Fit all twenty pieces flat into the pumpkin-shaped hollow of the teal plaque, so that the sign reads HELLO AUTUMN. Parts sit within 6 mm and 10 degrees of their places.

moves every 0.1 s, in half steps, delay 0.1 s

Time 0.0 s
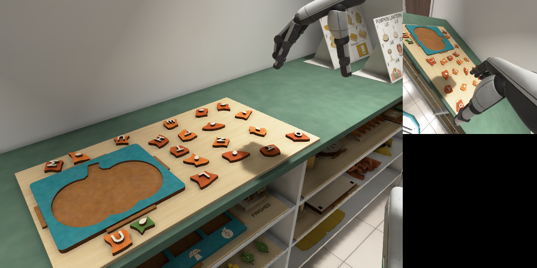C530 R566559431499600500413499549136t521485675i530648677m506649678r482650673l460647646e628485321

hold
Ri499500500m500498500
Ri497500500m500473498r500485502l500497502
Ri494500500m501437479r501441491l502469509
Ri493500499m502425446r502417458l509424494
Rm503449440r503434425l510416453
Rm502480460r502472437l506450436
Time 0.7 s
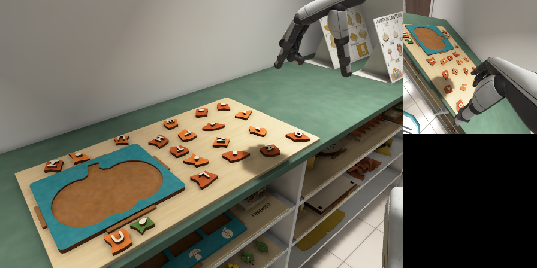C530 R566559431499600500413499549102t521484675i523645677m507571637r484570643l467583648e628485321

Rm501496486r501496470l501488454
Rm500499491r501500493l500502481
Rr500500497
Rl501501496 B502503500
B507509500
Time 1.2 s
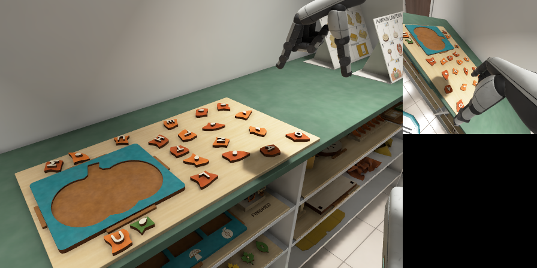C530 R566559431499600500413499549097t521484675i522643678m509562607r486557595l469555587e628485321

B515519500
B522528500
B528536500
B533542500
B537547500
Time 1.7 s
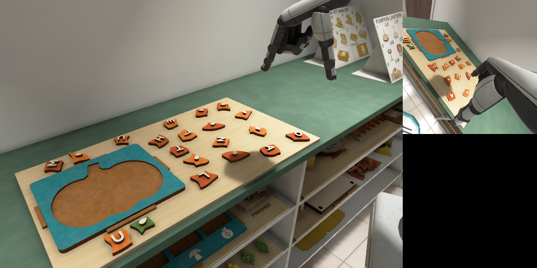C530 R550559424499600500413499549097t521484675i522643678m509562606r486557594l470555585e609485313

B538549501
B539551501
B540551500
B538548500
B535544500
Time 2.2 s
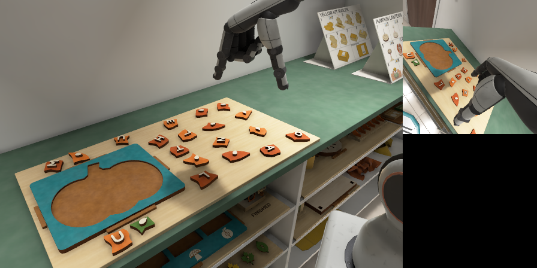C530 R520559412499600500413499549097t521484675i522643678m509562606r486557594l470555585e583485302

B530539500
B524531500
B518523500
B511514500
hold
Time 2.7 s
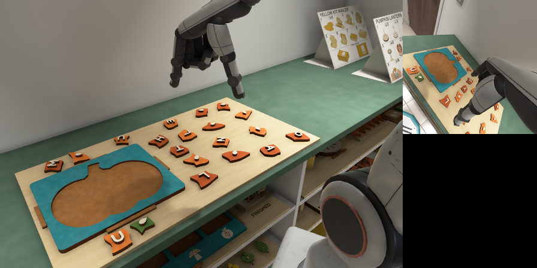C530 R496559402500600500413500549097t521484675i522643678m509562606r486557594l470555585e559485292

hold
B500500500
R500506500500500500500
R498520500e500518500
R500536500e500536500
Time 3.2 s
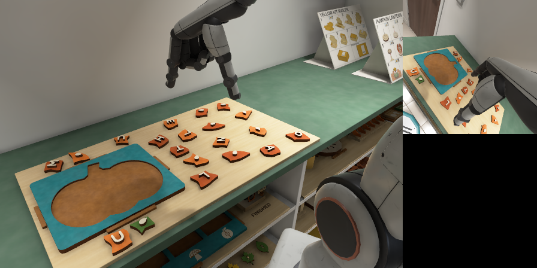C530 R496560402500600500413500548097t521484675i522643678m509562606r486557594l470555585e559486292

R502546500e500544500
R500544500e500542500
R500536500e500542498
R500522498e500534498
hold
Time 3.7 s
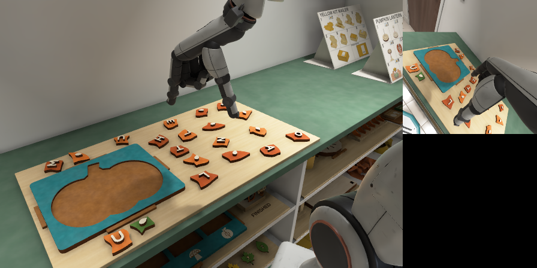C530 R496571402500600500413500548097t521484675i522643678m509562606r486557594l470555585e559498292

hold
hold
hold
hold
R501502504500502500500t500505501i500496500
R502504511500508500500t500511501i500491500
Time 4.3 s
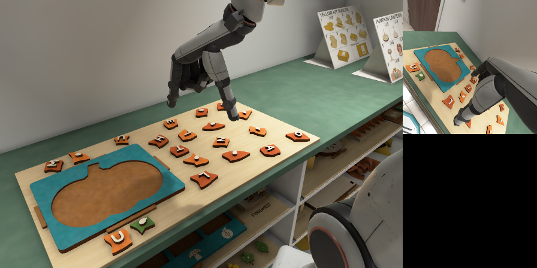C530 R496571402500600500413500548097t521484675i522643678m509562606r486557594l470555585e559498292

R506508522498516498500t500514501i500492499
R508512532495522493500t500513500i500494498
R510516541492526488500t500512500i500493499
R510520543489528485500t500512500i500488500
R511522547487530483500t500512500i500487500
